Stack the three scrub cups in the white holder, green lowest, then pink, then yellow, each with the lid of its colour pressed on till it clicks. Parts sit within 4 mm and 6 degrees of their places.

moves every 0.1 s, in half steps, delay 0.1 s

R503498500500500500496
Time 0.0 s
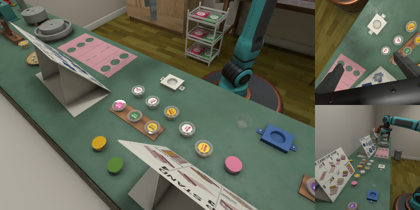C549 R487567425500600500522500402110

R498504490500506500500
R490514475500516500494
R478528452500526500500
R470540429500530500497
R463550409500532500500
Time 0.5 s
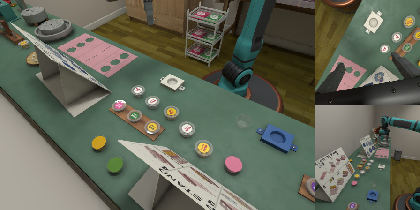C549 R485571420500600500512500401100

R458556398500532500497
R454560393498532501500
R455560390498532501496
R456562392498532501500
R456562392498530501497
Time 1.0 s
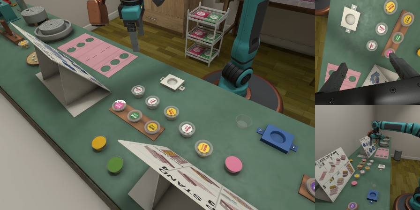C549 R475583397500600501488501401093

R454562393498530501500
R453560391498530501496
R453560391500532500500
R453560391500532500497
R454562393500532500500
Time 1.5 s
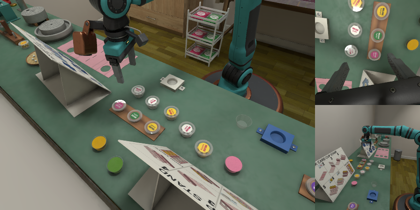C549 R466595376500600501467500406086

R454562393498532501500
R454560393498532501500
R454560393498530501500
R456560392498528501500
R460562391498526501503
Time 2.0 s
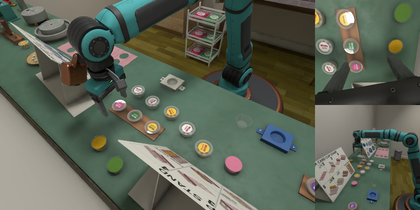C549 R455611350500600501444501417083

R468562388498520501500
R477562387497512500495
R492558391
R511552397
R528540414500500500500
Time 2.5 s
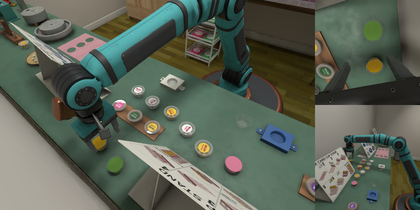C549 R449624326500600500435500424080

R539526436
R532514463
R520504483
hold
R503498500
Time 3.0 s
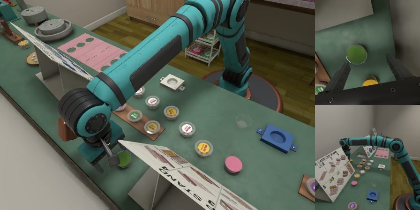C549 R455629315500600501435501424080

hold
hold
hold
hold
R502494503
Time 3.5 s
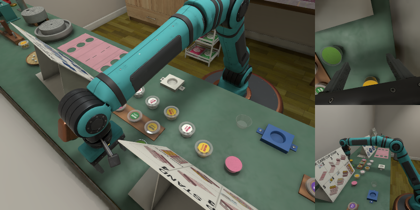C549 R455630314500600500435500424080

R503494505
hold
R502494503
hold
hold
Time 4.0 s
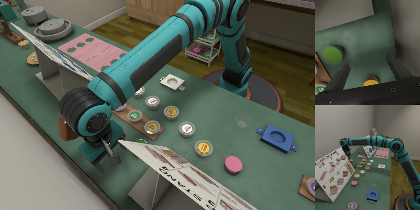C549 R455629315500600500435500424080

hold
R499498513496514498500
R497498524494528495500
R495498542491540494500
R500498556491544494500
R516502565490544492500
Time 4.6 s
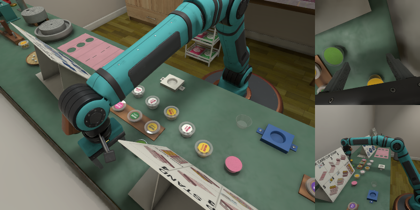C549 R454629318502600497426500433080

R534504566490544492500
R557502553491544494500
R573502534489542495500
R577500512490542497500
R569502501489542495500
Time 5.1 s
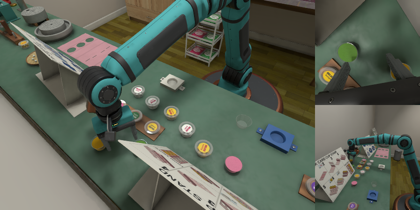C549 R462630329505599489408500461080

R554500494488544496500
R540498494489542498500
R525496497492528499500
R514496500497514500500
hold
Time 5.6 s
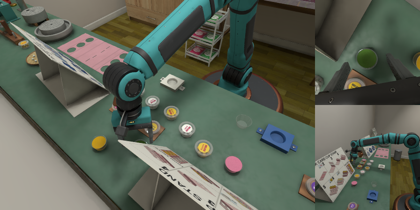C549 R473631329502598480401500489080

R501498502
hold
hold
R501514502
R501532502
R501544502
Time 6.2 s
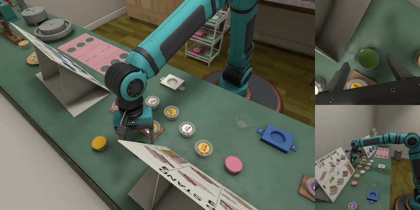C549 R474632329502598480400500492080

R501538502
R501524502
hold
hold
R501496502500500500470
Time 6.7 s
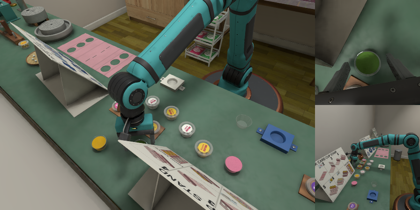C549 R474639328502598480400500492080

hold
hold
hold
hold
R502496503498500501496
hold
